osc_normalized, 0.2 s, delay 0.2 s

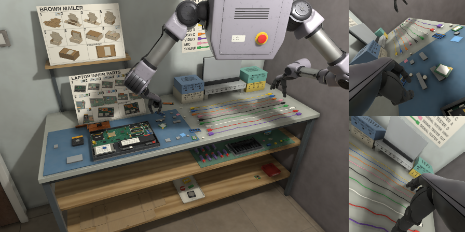R 320 -370 173, 0 0 -100, 97 25 0, 96, tips 15 -12 123, 26 105 124, 5 106 125, -16 106 122, -40 102 103. L 288 386 58, -3 1 -100, -40 92 3, 9, tips 15 -29 124, 22 -64 126, 5 -43 74, -11 -40 66, -27 -38 60. Base. Camera -1025 301 814, 86 -2 -52, -2 -100 0

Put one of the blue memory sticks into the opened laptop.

[0.000, 0.000, 0.000, 0.000, 0.000, 0.000, -1.00, 0.000, 0.000, 0.000, 0.000, 0.000, 0.000, 0.000, 0.000, 0.000, 0.000, 0.000, 0.000, 0.000, 0.000, 0.000, 0.104, -0.017, 0.000, 0.007, -0.017, 0.231, 0.81, 0.000, 0.000, 0.000, 0.000, 0.000, 0.000, 0.000, 0.000, 0.000, 0.000, 0.000, 0.000, 0.000, 0.000, 0.000, 0.000, 0.000, 0.000]
